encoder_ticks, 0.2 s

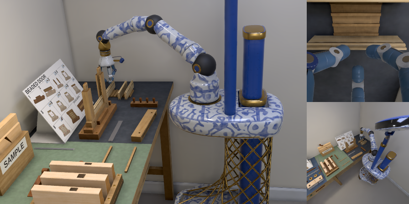R joints 36 56 25 58 -22 70 -73, 614 -244 90, -1 1 -100, 50 86 0, 26, tips 0 -21 147, 18 11 147, -18 11 147. Torso joints 563. Base. Camera -49 1715 908, 19 -88 -43, -98 -17 -8
2456,2689,2337,2712,1797,2845,1219,26,0,-21,147,18,11,147,-18,11,147,563,0,0,2048

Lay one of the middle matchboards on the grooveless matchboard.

2457,2703,2332,2723,1794,2819,1220,11,0,-17,145,13,8,144,-13,8,144,563,0,0,2048
